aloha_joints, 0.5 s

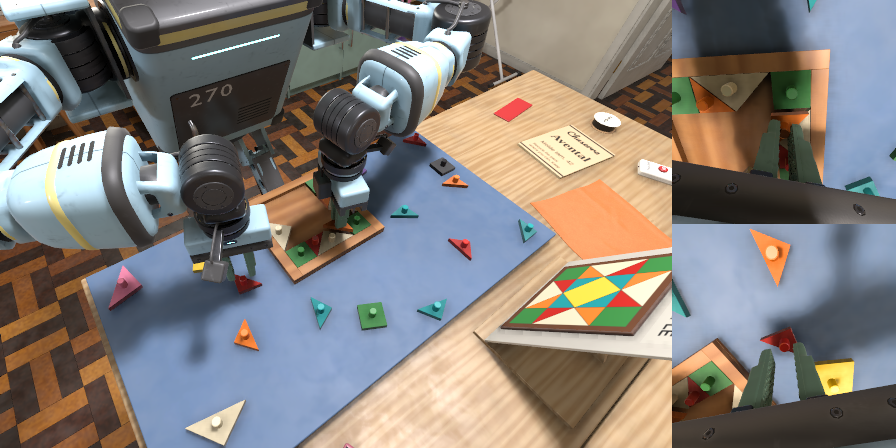R joints 119 44 -90 114 -89 90 -90, 461 -181 75, 0 0 -100, -34 -94 0, 22. L joints 122 16 -95 99 -86 86 -24, 461 17 72, -1 0 -100, 96 -28 -1, 11. Torso joints 395. Base. Camera 786 -258 578, -48 40 -78, 60 80 4
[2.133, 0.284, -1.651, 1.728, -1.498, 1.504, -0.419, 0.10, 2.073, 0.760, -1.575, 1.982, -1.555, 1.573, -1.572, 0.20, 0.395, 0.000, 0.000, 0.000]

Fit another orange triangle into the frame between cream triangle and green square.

[2.110, 0.285, -1.666, 1.716, -1.524, 1.485, -0.425, 0.00, 2.035, 0.760, -1.594, 1.982, -1.599, 1.543, -1.571, 0.20, 0.395, 0.000, 0.000, 0.000]
